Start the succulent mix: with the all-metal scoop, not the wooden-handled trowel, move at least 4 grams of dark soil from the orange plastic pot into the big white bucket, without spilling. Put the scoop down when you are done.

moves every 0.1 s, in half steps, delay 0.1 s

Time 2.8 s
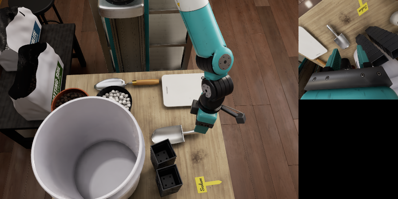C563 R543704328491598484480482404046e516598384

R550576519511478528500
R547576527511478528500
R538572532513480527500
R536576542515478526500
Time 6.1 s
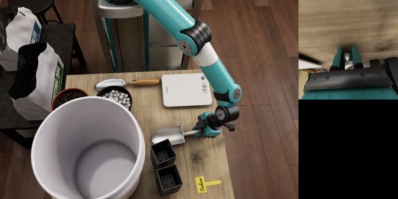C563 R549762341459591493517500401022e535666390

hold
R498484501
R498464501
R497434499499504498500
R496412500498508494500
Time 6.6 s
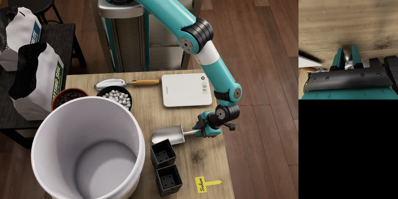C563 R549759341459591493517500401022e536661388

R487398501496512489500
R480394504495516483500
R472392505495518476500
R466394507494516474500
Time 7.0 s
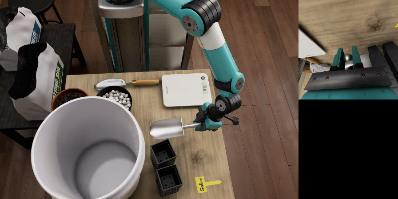C563 R547739341467594493509496400022e534632384

R460396507493512472500
R456398509495508470500
R451404513495504470500
R446404517493502471500
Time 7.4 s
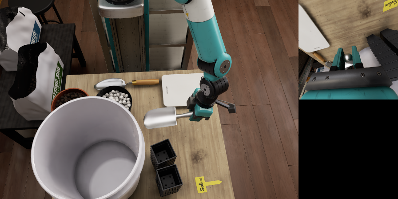C563 R539717343487599491498490400022e521603384

R442410523493500471500
R439414526495500470500
R434420530497502471500
R430422534497504471500
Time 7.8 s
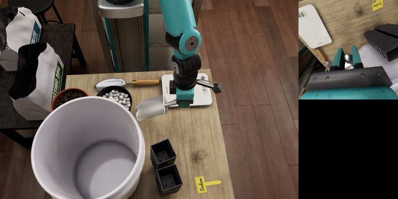C563 R527697347510598485494486401022e502581390

R424432536500506472500
R417440535503508475500
R412448532505512479500
R407452532505514481500
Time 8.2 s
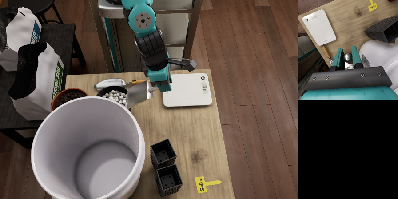C563 R510682355530594484487487402022e482568400

R402456534507514480500
R402462530509512479500
R402466524508508476500
R403470515505504470500
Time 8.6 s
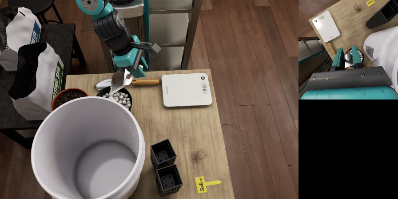C563 R490672362542589484475494403022e466562410

R409480497498496468500
R411494481490490469500
R411518475488488475500
R410540478488490481500
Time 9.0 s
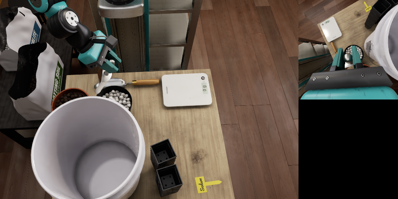C563 R470668362562577484477498403022e448566408

R421552484491494488500
R436550491496498495500
R455540494
R471528498500500500500
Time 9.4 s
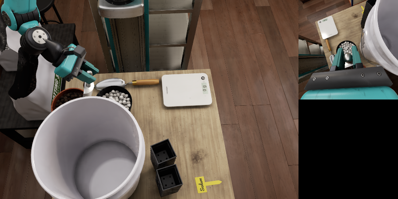C563 R453677358570569483481494402022e430580401

R486514501
hold
hold
hold
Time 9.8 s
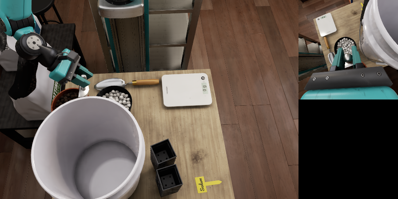C563 R449681358570569483481494402022e426583400

R496512500
R489526500
R485536500
R486542501
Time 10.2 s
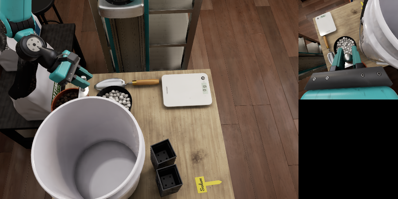C563 R448684358570569483482494402022e425585399

R486542501
R486538501
R487536501
R487538499
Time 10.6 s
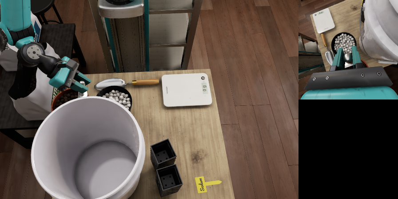C563 R445692358571569483482494402022e420591396

R487538499
R487540501
R487538501
R489536500
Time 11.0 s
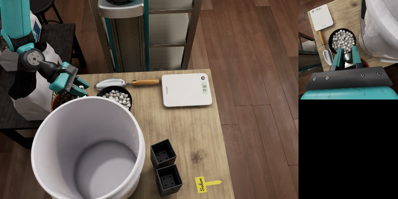C563 R442699358570569483482494402022e417597395

R503520501500500506500
R515502500501500514500
R530488499501502525500
R538486498502502532500
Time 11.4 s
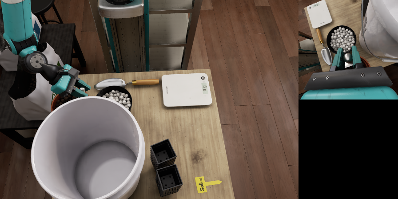C563 R443702358568572483482493402022e418597393

R543490500501500534500
R545496500501500536500
R545504500501500536500
R540510499502500538500
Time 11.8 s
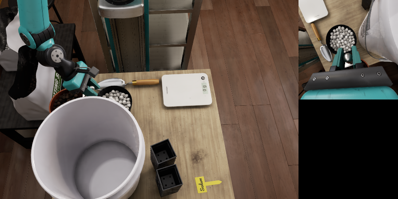C563 R452700358548586483483490402022e433585391

R537518501502500538500
R536520499500500539500
R532522500499500537500
R528524500499500537500
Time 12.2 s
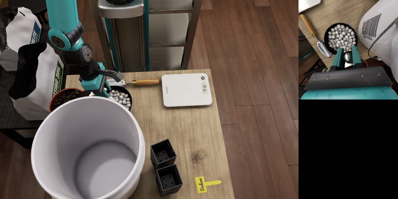C563 R460704358523596484487486402022e450581387

R523528499502500538500
R519530499502500538500
R513532499500500539500
R507534502499500537500
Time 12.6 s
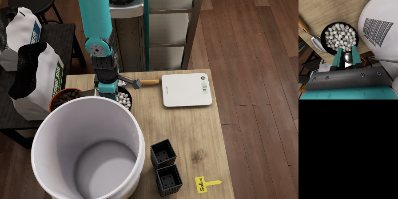C563 R465709358497599484491484402022e468584381

R504536500499500537500
R500536500500500539500
R496538500502500538500
R492530501502498538500
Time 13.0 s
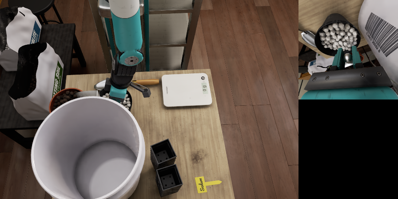C563 R466717358470594484496482402022e486593374

R487490505501496536500
R483446511502494533500
R482424514504492533500
R483422511506490536500
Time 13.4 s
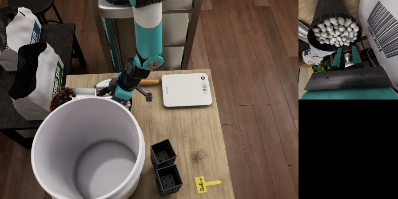C563 R463716359448584484503483402022e498599374

R488422509504488537500
R493426505502488532500
R499434503499490524500
R502450499500492517500
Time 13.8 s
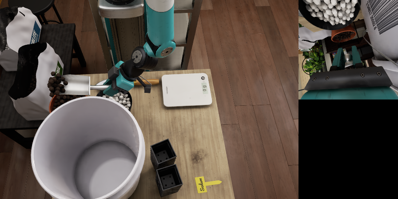C563 R461699360430569481515488402022e505593381

R502474499
hold
R500500500498500501500
hold
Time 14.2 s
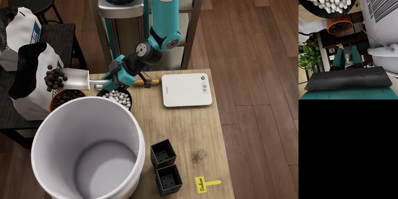C563 R461693360426564478519489402022e507589385

hold
hold
hold
hold
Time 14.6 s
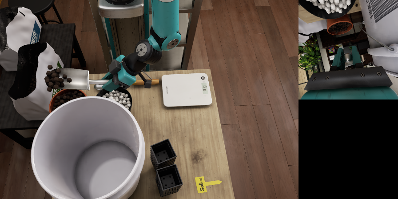C563 R461693360426564478519488403022e507590385

hold
hold
hold
hold
